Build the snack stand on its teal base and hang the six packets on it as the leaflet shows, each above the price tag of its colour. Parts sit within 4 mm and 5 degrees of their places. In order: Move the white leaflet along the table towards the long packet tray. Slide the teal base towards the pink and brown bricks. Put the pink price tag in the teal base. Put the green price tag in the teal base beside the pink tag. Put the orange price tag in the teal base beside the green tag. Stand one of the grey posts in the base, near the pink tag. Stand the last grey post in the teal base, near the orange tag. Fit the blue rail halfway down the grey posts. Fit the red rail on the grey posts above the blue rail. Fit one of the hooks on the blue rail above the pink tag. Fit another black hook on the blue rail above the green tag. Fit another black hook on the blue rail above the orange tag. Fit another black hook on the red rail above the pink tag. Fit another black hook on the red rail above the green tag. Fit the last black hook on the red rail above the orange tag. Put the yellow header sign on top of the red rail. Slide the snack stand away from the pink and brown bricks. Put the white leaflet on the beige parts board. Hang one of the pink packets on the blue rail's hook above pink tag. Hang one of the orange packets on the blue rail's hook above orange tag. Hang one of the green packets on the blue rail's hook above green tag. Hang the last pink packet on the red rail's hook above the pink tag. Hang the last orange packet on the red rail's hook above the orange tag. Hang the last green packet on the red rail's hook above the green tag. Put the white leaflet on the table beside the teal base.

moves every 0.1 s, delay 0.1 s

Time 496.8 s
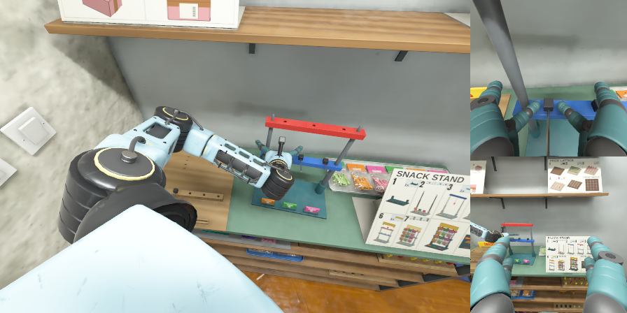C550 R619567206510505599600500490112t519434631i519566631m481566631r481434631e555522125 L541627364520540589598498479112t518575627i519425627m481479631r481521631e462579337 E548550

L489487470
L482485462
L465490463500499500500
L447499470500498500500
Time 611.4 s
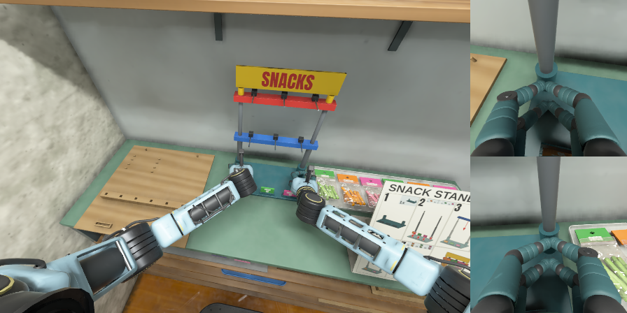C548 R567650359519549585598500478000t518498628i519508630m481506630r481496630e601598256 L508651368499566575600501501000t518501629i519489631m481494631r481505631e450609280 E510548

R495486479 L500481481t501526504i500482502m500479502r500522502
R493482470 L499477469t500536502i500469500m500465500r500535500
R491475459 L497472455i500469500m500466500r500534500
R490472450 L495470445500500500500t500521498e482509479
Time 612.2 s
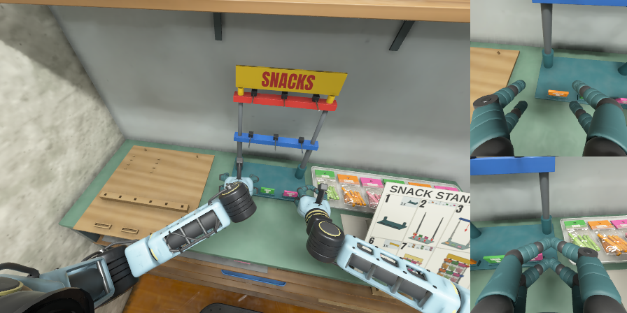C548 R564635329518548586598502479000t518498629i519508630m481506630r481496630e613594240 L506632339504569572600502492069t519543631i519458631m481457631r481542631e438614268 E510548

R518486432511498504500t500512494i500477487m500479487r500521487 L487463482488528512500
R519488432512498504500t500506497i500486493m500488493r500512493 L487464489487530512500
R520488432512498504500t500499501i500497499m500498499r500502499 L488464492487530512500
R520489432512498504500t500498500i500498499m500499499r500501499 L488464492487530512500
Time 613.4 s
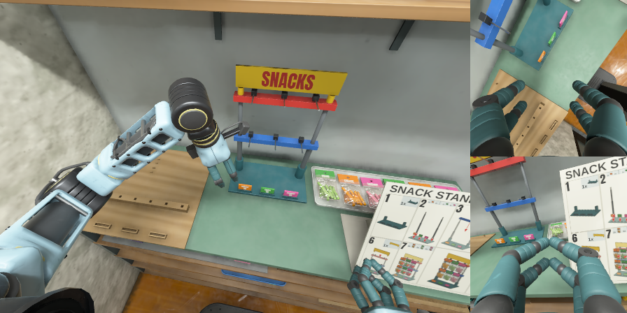C548 R579624275507520598598518489000t518495630i519508630m481508630r481494630e630560211 L494595326517597517532510406070t519543631i519457631m481457631r481543631e423584297 E510548

Rm500500501r500499501 L488465492487529512500e498446519
Rt500500501i500498500m500498500 L489467493488527511500e500447515
Rt500501500i500497500m500497500r500501500 L491473494490522509500e499452510
Rt500503498i500493496m500494497r500506497 L493480495492516506500e500462506
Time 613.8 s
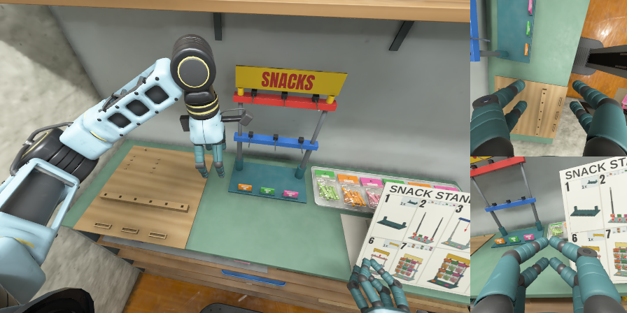C548 R579625274507520598598518489000t518493631i519508631m481508631r481493631e630561211 L490583323505600498496498400070t519543631i519457631m481457631r481543631e422565305 E510548

Rt500514492i500478487m500479487r500522487 L495488497495509504500
Rt501522485i500466474m500467475r500534475 L497494498
R499499499t500517490i500474482m500474482r500527482
Rt500510495i500483490m500483490r500517490
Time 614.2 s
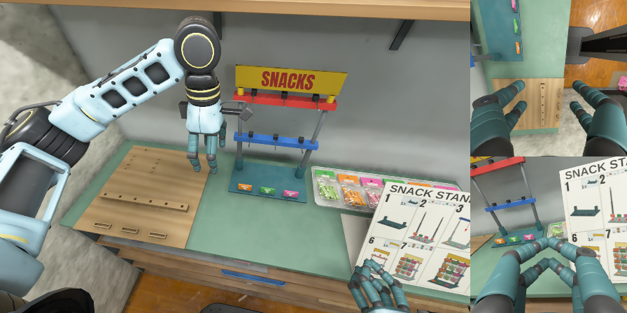C548 R579624274507520598598518489000t519495629i519505630m481505629r481495630e630561211 L489579322500600492486492401070t519543631i519457631m481457631r481543631e422555306 E510548

Rt500502499i500492496m500493496r500507496
Rt500497501i500500499m500501500r500500499
Rr500500499 B500496499
Ri500500499m500500499r500500499 B500488497
B500479495
Rt500509495i500485492m500485492r500515492 B499471492
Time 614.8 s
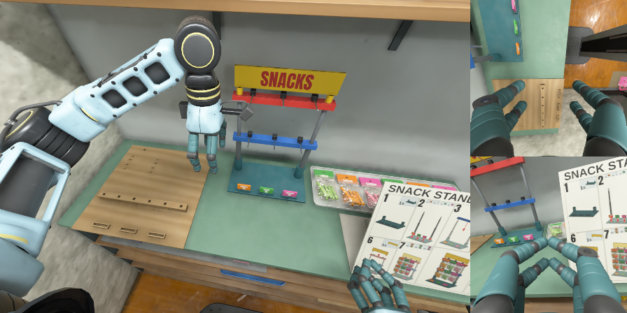C548 R580624274507520598598518489000t518492630i519507629m481508630r481493630e631560211 L489579322500600491486492401070t519543631i519457631m481457631r481543631e424555306 E510548

Rt500519488i500472480m500473480r500528480 B499463490
Rt500522485i500468474m500468474r500533474 B499456489
Rt500516490i500475482m500475482r500525482 B499451488
Rt500509495i500484490m500484490r500517489 B498446486
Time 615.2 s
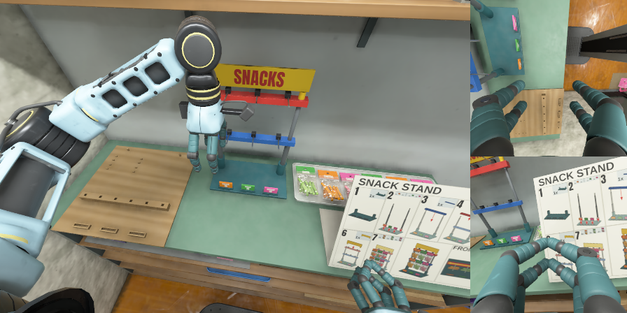C548 R580624274507520598598518489000t518495628i519504628m481505628r481496628e630560211 L489579322500600492486492401070t519543631i519457631m481457631r481543631e423555306 E510548

Rt500503498i500493496m500493496r500508495 B498442485
Rt500496501i500503501m500503501r500498500 B498440484
Rt500496501i500504501m500504501r500496501 B499439484
B499439484
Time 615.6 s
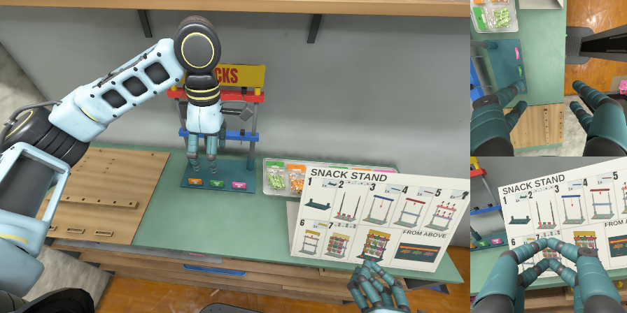C548 R579624274507520598598518489000t518493628i519505628m481507628r481494628e630560211 L489579322500600492486492401070t519543631i519457631m481457631r481543631e423555306 E510548

Rt500504499i500495498m500495498r500505498 B498440485
Rt500515492i500479487m500479487r500521487 B498443485
Rt500524486i500467475m500467475r500533475 B498447486
Rt500520488i500472479m500472479r500528479 B499452487
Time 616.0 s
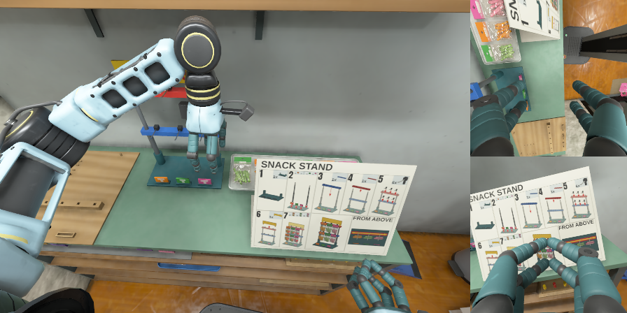C548 R579624274507520598598518489000t518493628i519505628m481506628r481495628e629560211 L489579322500600491486492401070t519543631i519457631m481457631r481543631e422555306 E510548

Rt500513493i500480487m500480487r500520487 B499457489
Rt500506497i500489494m500489494r500511494 B499464491
Rt500500501i500498499m500498499r500502499 B499472493
Rt500496502i500504502m500504502r500496502 B500480495
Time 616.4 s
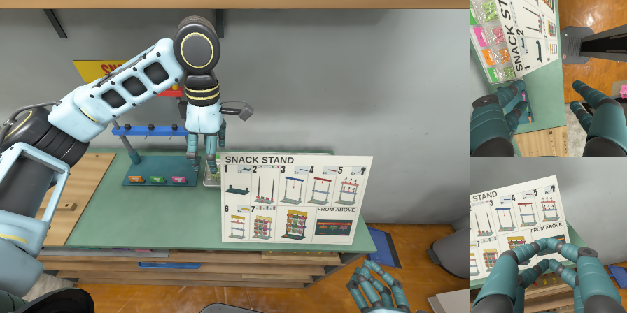C548 R579624274507520598598518489000t518494628i519504627m481506627r481496627e629561211 L489579322500600492486492401070t519543631i519457631m481457631r481543631e421555306 E510548

R497499499500500500500i500504502m500504502r500496502 B500489497
hold
Rt500507497i500490495m500490495r500510495
Rt501518490i500475483m500474483r500525483
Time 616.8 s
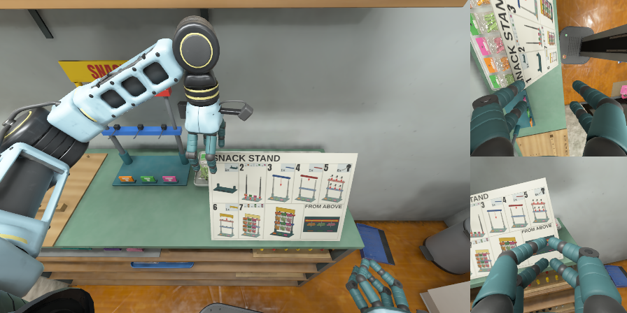C548 R579624274507520598598519489002t518490629i519508629m481509629r481492629e629561211 L488579323500600492486492401070t519543631i519457631m481457631r481543631e421555306 E510548

Rt501524485i500467474m500466474r500534474
Rt500518490i500474482m500474482r500526482
Rt500511494i500483489m500482489r500518489
Rt500505498i500492496m500491496r500509496
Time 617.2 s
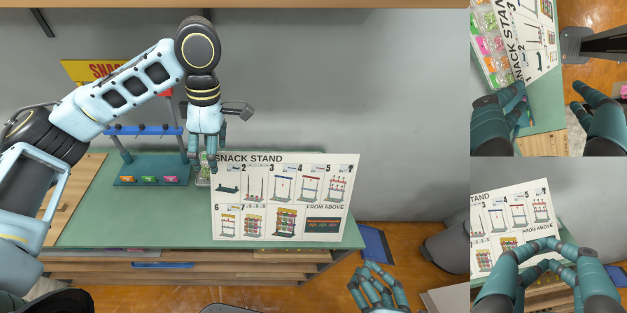C548 R580624274507520598598518489000t519494628i519504627m481505627r481496627e630560211 L489579322500600492486492401070t519543631i519457631m481457631r481543631e423555306 E510548

Rt500498501i500501501m500501501r500499501
Rt500496502i500504502m500504502r500496502
hold
Rt500501500i500499499m500499499r500501499
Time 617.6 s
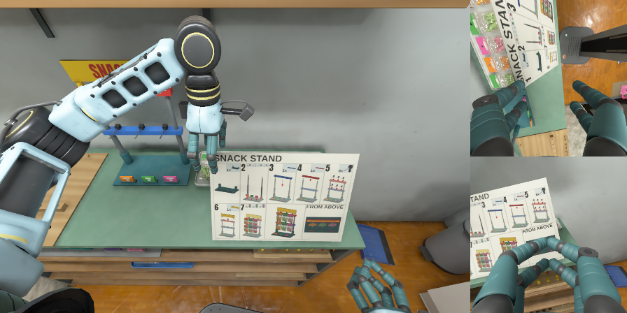C548 R580624274507520598598518489000t519491629i519506628m481508628r481494629e630560211 L489579322500600492486492401070t519543631i519457631m481457631r481543631e423555306 E510548

Rt500512493i500483489m500482489r500518489
Rt500522487i500470478m500469478r500531477
Rt500522486i500470476m500469476r500531475
Rt500515491i500477484m500476484r500523483
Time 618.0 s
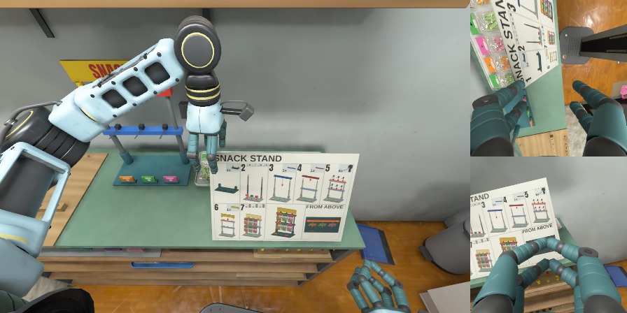C548 R579624274507520598598518489000t519494627i519503626m481505627r481496627e630560211 L489579322500600492486492401070t519543631i519457631m481457631r481543631e422555306 E510548

Rt500509495i500486491m500485491r500515490
Rt500503499i500495497m500494497r500506497
Rt500496502i500504502m500504502r500497502
Rt500496502i500505502m500505502r500496502
hold
Rt500503499i500497499m500496498r500504498
Rt500514493i500480489m500479489r500520488
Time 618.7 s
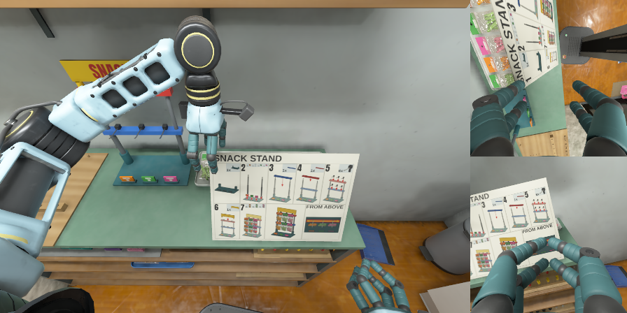C548 R579624274507520598598518489002t519490629i519508628m481510629r481492629e630560211 L489579322500600492486492401070t519543631i519457631m481457631r481543631e422555306 E510548

Rt500524486i500468477m500467477r500532476
Rt500520488i500471479m500471479r500529479
Rt500514493i500480487m500479487r500521487
Rt500507496i500489493m500488493r500512493
Rt500501500i500498499m500497499r500503499
Rt500496502i500505502m500504502r500496502
Ri500505502m500504502
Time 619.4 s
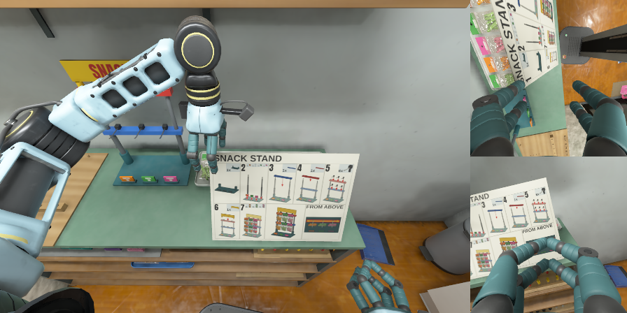C548 R579624274507520598598518489000t519492628i519505627m481506628r481494628e630560211 L489579322500600492486492401070t519543631i519457631m481457631r481543631e422555306 E510548

hold
Rt500508496i500489494m500488494r500512494
Rt500519489i500474483m500473482r500527482
Rt500524485i500467475m500467475r500533474
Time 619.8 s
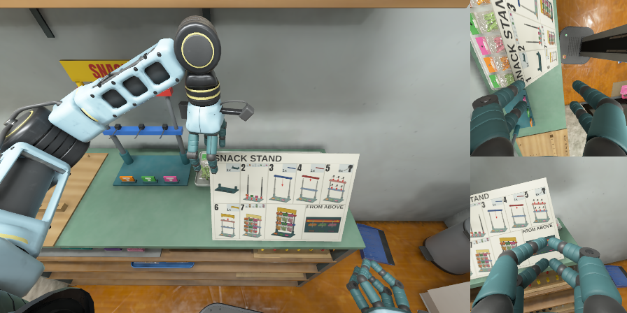C548 R579624274507520598598518489000t519493628i519505627m481507628r481495628e630560211 L489579322500600492486492401070t519543631i519457631m481457631r481543631e422555306 E510548

Rt500517490i500476483m500475482r500525482
Rt500511495i500484491m500484490r500516490
Rt500504499i500493497m500493496r500507496
Rt500498502i500503502m500502501r500498501
Rt500497502i500505502m500504502r500496502
Rt500497501 L500500499
Rt500502499i500498499m500498499r500502499 L511501503e507491503
Rt500513492i500481488m500481488r500519488 L525504507e518483507
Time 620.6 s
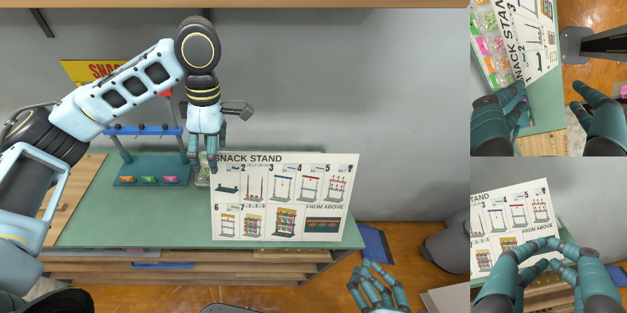C548 R579624274507520598598518489001t519490630i519507628m481509629r481492629e630560211 L489579322500600492486492401070t519543631i519457631m481457631r481543631e423555306 E510548

Rt500523486i500468477m500468477r500532476 L543506513e533474509
Rt500520487i500472479m500471478r500529478 L557509518e545469509
Rt500513493i500480487m500480487r500520487 L566510522e559473507
Rt500507497i500489494m500488494r500511494 L570510523501501499500e570483503
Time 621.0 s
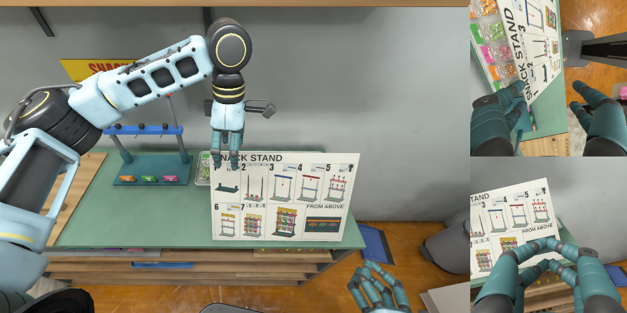C548 R580624274507520598598518489000t519494628i519503626m481505627r481496627e630560211 L503581327499600490486490401070t519543631i519457631m481457631r481543631e433547309 E510548

Rt500501500i500498499m500498499r500502499 L570510523
Rt500496502i500505502m500505502r500495502 L566511521
Rt500496502i500505502 L551515512
Rt500497501 L533519502
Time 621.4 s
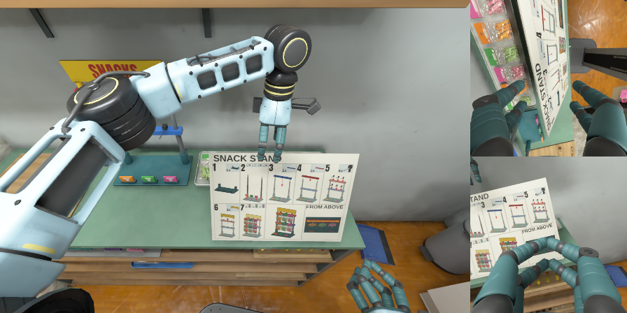C548 R579624274507520598598518489000t519492629i519505627m481507628r481494628e629561211 L527585336499599489485489402070t519543631i519457631m481457631r481543631e460543309 E510548

Rt500508496i500489494m500488494r500512494 L515515497
Rt500519489i500474483m500473483r500527483
Rt500524485i500467475m500466475r500534475
Rt500517490i500476484m500475483r500525483 L499500499
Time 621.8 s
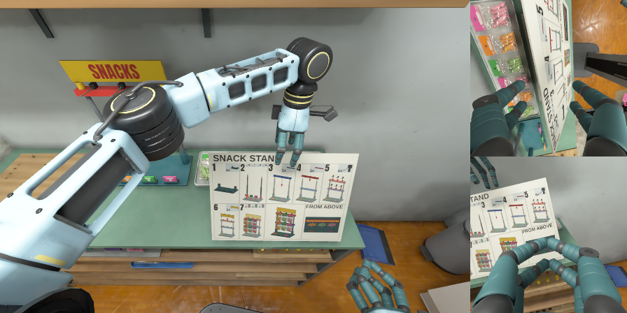C548 R579624274507520598598518489000t519493628i519504626m481506627r481495627e629561211 L536590337499600491485491402070t519543631i519457631m481457631r481543631e469545307 E510548

Rt500511495i500485491m500483490r500517490
Rt500504498i500494497m500492496r500508496
Rt500498502i500503502m500502501r500498501
Rt500496502i500505503m500504502r500496502
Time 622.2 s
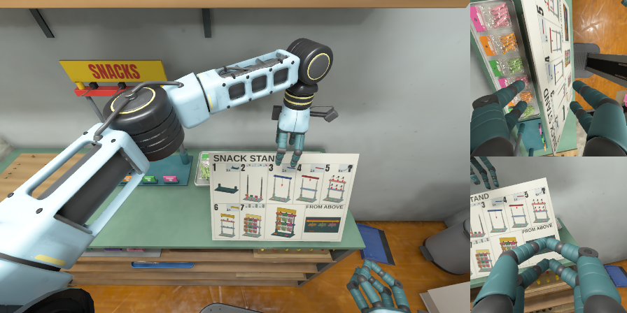C548 R579624274507520598598518489000t519493628i519504626m481506627r481495627e629560211 L537590337500600491485491402070t519543631i519457631m481457631r481543631e469545307 E510548

hold
Rt500502499i500498499m500497499r500503499
Rt500514493i500481489m500481489r500519489 L497499498
Rt500523485i500469476m500468476r500532476
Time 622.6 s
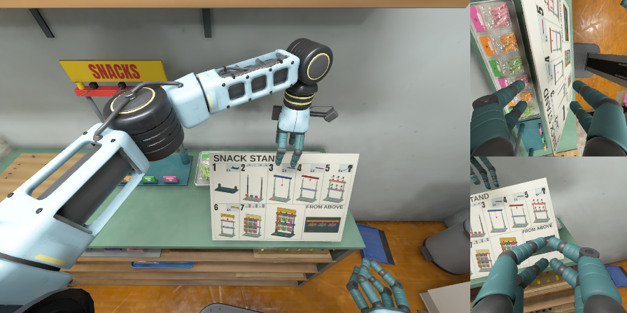C548 R579624274507520598598518489002t519490630i519507629m481509629r481492629e629560211 L536590337500600491485491402070t519543631i519457631m481457631r481543631e469545307 E510548

Rt500520487i500472478m500471478r500529477
Rt500513493i500481487m500479487r500520486
Rt500507497i500489494m500488494r500512493
Rt500500501i500499499m500498499r500502499
Rt500496502i500505502m500504502r500496502 Lt500498500i500497500r500499500
Rt500496502i500505502m500504502r500496502 Lt500481500i500494500r500485500
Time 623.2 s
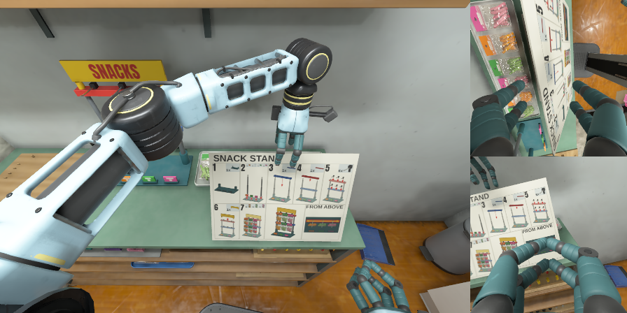C548 R579624274507520598598518489000t519493628i519504627m481506627r481495627e629560211 L536590336500600491485491402070t519543631i519457631m481457631r481543631e468545307 E510548

Rt500497501 Lt500482502r500489501
Rt500510495i500486493m500486492r500514492 Lt500476497r500484498
Rt500521488i500472481m500471480r500529480 Lt500473491r500484497
Rt500524484i500467475m500468474r500532474 Lt500474490r500484497
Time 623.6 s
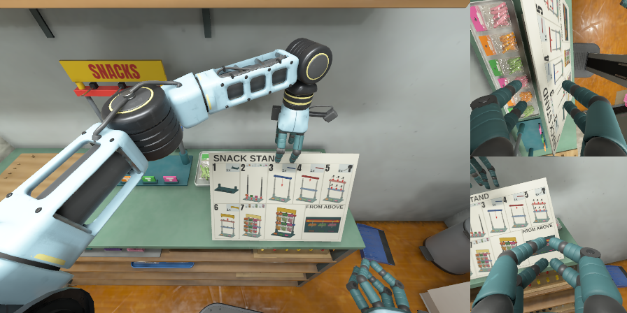C548 R579624274507520598598518489000t519491629i519507628m481508628r481493628e629560211 L536590336500600491485491402056t519525632i519452631m481457631r481532632e468545307 E510548

Rt500519489i500474481m500474481r500526480 Lt500478491r500485496
Rt500512494i500482489m500482489r500518488 Lt500483492r500485495
Rt500506498i500491495m500491495r500509495 Lt500484492r500485494
Rt500499500i500501500m500500501r500500501 Lt500487493r500486493
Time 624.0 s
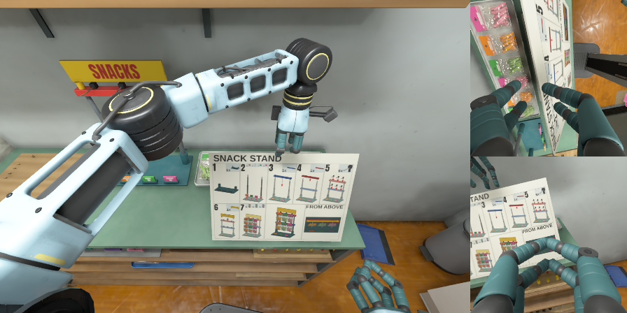C548 R579624274507520598598518489000t519494628i519503626m481506627r481496627e629560211 L536590336500600491485491402028t519496621i519452631m481457631r481514627e468545307 E510548

Rt500496501i500505502m500505502r500495502 Lr500486493
Rt500496501i500505502 Lr500487492
Rt500498501 Lr500489493
Rt500510496i500486493m500485492r500515492 Lr500491494
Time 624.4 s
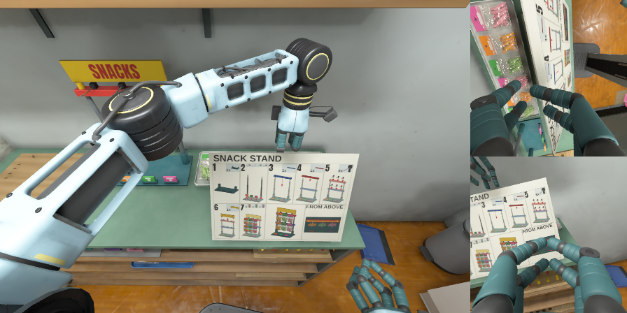C548 R579624274507520598598518489001t519490629i519507628m481509628r481492629e629560211 L536590336500600491485491402015t519483614i519452631m481457631r481498620e468545307 E510548

Rt500521489i500471481m500471481r500529480
Rt500524485i500467475m500467475r500533474
Rt500518489i500475482m500474482r500526481
Rt500512493i500483489m500482489r500518489
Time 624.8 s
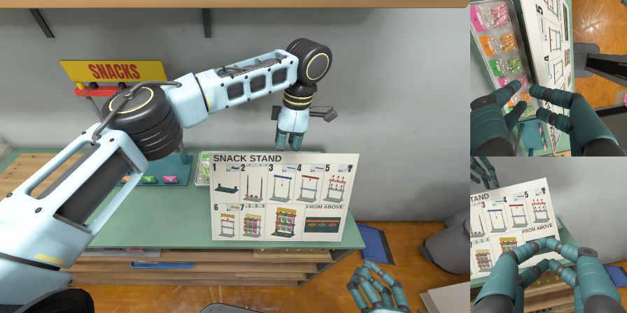C548 R579624274507520598598518489000t519493628i519504627m481506627r481495627e629560211 L536590336500600491485491402015t519483614i519452631m481457631r481489614e468545307 E510548

Rt500506498i500492496m500491496r500509496
Rt500499501i500501501m500501501r500500501
Rt500496502i500505502m500505502r500496502
Ri500505502
Rt500499500i500502500m500501500r500499500
Rt500512494i500485491m500483491r500516491
Rt500522487i500471479m500470479r500530479
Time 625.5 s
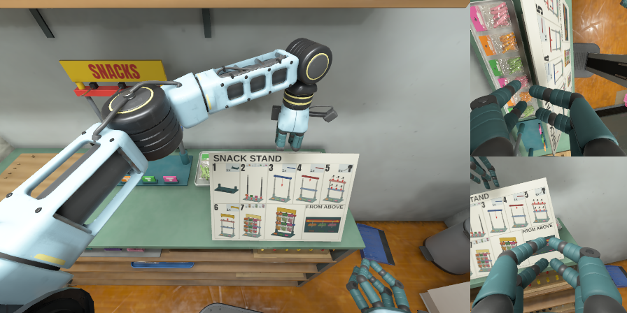C548 R579624274507520598598518489002t519490630i519507628m481509628r481492629e629560211 L536590336500600491485491402015t519483614i519452631m481457631r481489614e468545307 E510548

Rt500522486i500469477m500469477r500531476
Rt500515492i500479486m500478485r500522485
Rt500508496i500488493m500487492r500514492
Rt500502500i500497499m500496498r500505498
Rt500496502i500505503m500504502r500496502
Rt500496502i500505503m500504502
Ri500504502r500496501
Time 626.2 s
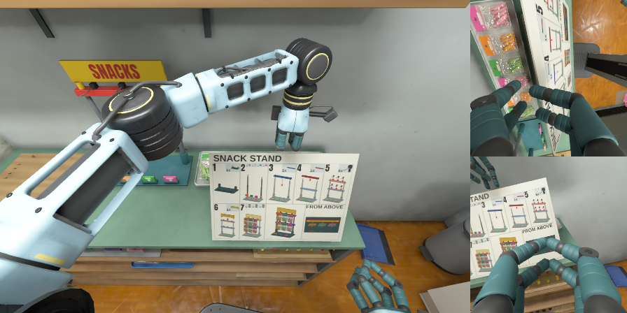C548 R579624274507520598598518489000t519492629i519505627m481507627r481495628e629560211 L536590336500600491485491402015t519483614i519452631m481457631r481489614e468545307 E510548

Rt500506497i500492496m500491496r500509496
Rt500518490i500476485m500476485r500524485
Rt500525484i500467474m500466474r500534474
Rt500519489i500474481m500473481r500527480
